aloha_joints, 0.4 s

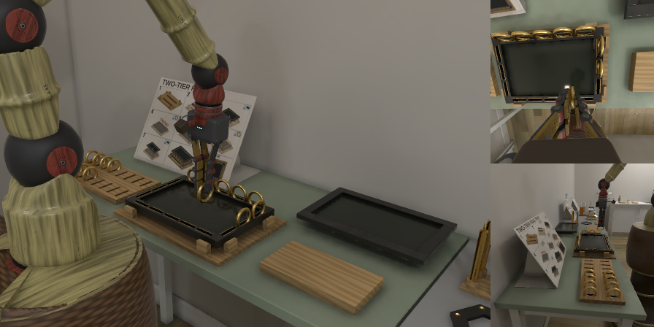R joints -1 -8 38 114 7 37 -9, 427 25 133, 0 7 -100, 7 -100 -7, 7. Torso joints 248. Base. Camera -325 -807 635, 68 63 -37, 69 -73 2
[-0.012, -0.146, 0.658, 1.986, 0.117, 0.645, -0.149, 0.05, 0.248, 0.000, 0.000, 0.000]

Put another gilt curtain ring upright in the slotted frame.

[0.159, -0.085, 0.693, 1.952, 0.091, 0.592, -0.300, 0.00, 0.248, 0.000, 0.000, 0.000]
